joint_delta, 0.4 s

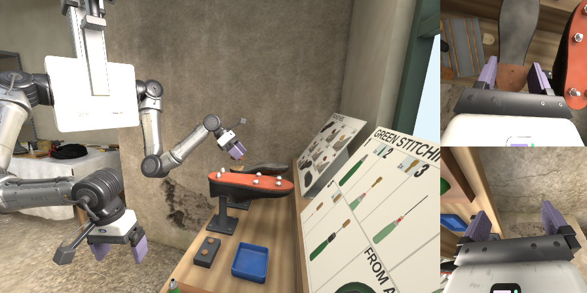R joints 47 18 -53 77 51 -90 95, 576 -95 101, 2 14 -99, -79 -61 -10, 94. L joints 22 -14 34 125 -17 -90 165, 482 416 235, 60 35 -71, 50 -86 0, 58. Torso joints 394. Base. Camera 1036 -186 456, -73 64 -23, 66 75 0

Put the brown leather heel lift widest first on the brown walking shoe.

L482511490489511510521490 B500500500
